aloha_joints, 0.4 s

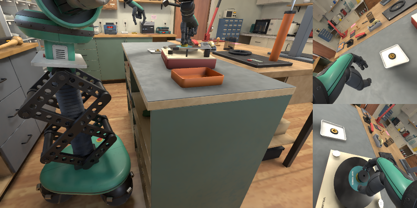R joints 117 52 -107 99 94 -50 12, 577 -145 965, -2 0 -100, 81 59 -1, 52, tips 14 14 124, 24 81 125, 7 81 125, -10 40 64, -22 40 57. L joints 86 76 -55 118 74 -83 40, 500 297 1049, 0 0 -100, -100 0 0, 35, tips 15 -22 124, 24 -72 125, 6 -72 125, -10 -40 66, -21 -39 60. Torso joints 213. Base. Camera 18 -861 1057, 42 78 -47, 88 -47 1
[1.501, 1.325, -0.959, 2.065, 1.286, -1.446, 0.695, 0.36, 0.015, -0.022, 0.124, 0.024, -0.072, 0.125, 0.006, -0.072, 0.125, -0.010, -0.040, 0.066, -0.021, -0.039, 0.060, 2.043, 0.899, -1.867, 1.727, 1.638, -0.864, 0.210, 0.54, 0.014, 0.014, 0.124, 0.024, 0.081, 0.125, 0.007, 0.081, 0.125, -0.010, 0.040, 0.064, -0.022, 0.040, 0.057, 0.213, 0.000, 0.000, 0.000]

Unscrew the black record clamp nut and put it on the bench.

[1.501, 1.325, -0.959, 2.064, 1.285, -1.446, 0.694, 0.36, 0.015, -0.022, 0.124, 0.024, -0.071, 0.125, 0.006, -0.072, 0.125, -0.010, -0.040, 0.067, -0.021, -0.039, 0.060, 2.126, 0.757, -1.941, 1.830, 1.205, -1.196, 1.322, 0.54, 0.015, 0.014, 0.125, 0.024, 0.080, 0.125, 0.007, 0.080, 0.125, -0.010, 0.040, 0.065, -0.021, 0.039, 0.060, 0.213, 0.000, 0.000, 0.000]
